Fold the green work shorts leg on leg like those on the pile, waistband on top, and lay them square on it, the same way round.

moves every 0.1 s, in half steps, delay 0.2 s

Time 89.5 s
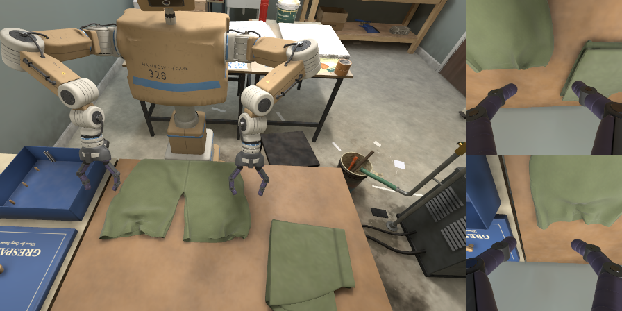C550 R394669354499589454600500498071t500456646i500544647e353581412 L516669351499589454600499497071t500544646i500456647e554583417

R499498503
hold
hold
hold
L498496504
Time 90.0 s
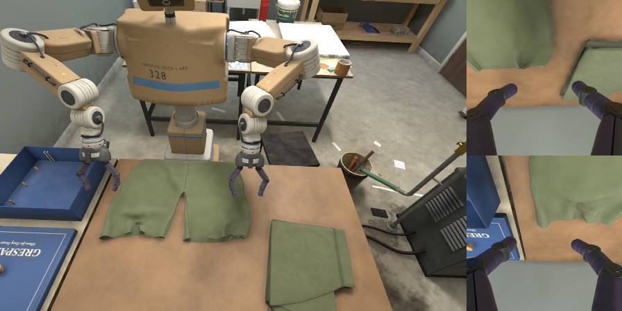C550 R394669354499588453600500498071t500456646i500544647e352582412 L516669352499588453600500498071t500544646i500456647e554583417

L495496503
R498498504
hold
L499496503
hold
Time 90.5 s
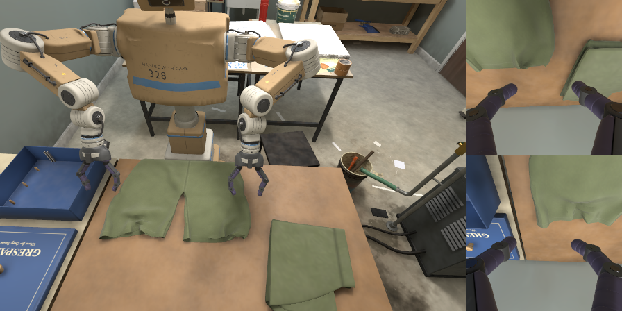C550 R394669354499588453600500498071t500456646i500544647e352582412 L516669352499588453600500498071t500544646i500456647e554583416

R499498503 L499498503
R499508503e494532494 L499506503e508532497
R499522503e487564491 L499522503e514566496
R499540503e486586492 L499540503e514588496
R499550503e489594493 L498550501e511594495
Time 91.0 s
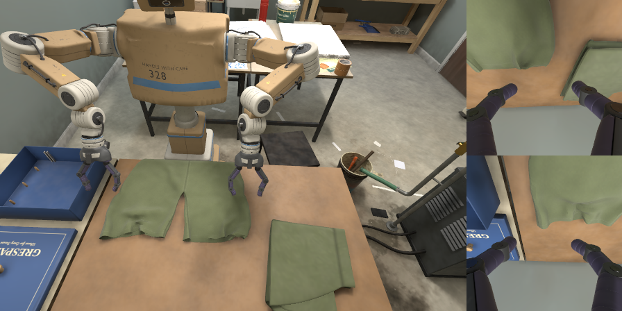C550 R394670355499588453600500498071t500456646i500544647e352584412 L516670352499588453600500497072t500544646i500456647e555585416

R499552503e493588493 L499550503e507588496
R498548504e496582493 L499548503e505582497
R499542503e497574495 L499542503e502574496
R499542503500500500500e498574494 L499542503e502574496
R498542501e500574496 L499542503e500574496
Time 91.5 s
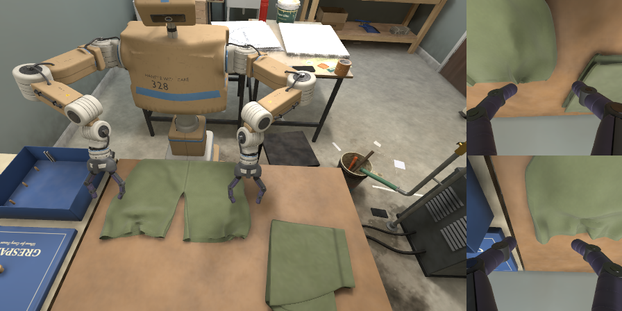C550 R394683354499588453600500498071t500456646i500544647e348606410 L516683352499588453600500497072t500544646i500456647e558607416

R499542503e500574496 L499540503e498576494
R498530501e501566494 L498530501e498570494
R499514503e502548496 Le497552495
Re503524498
R499496503
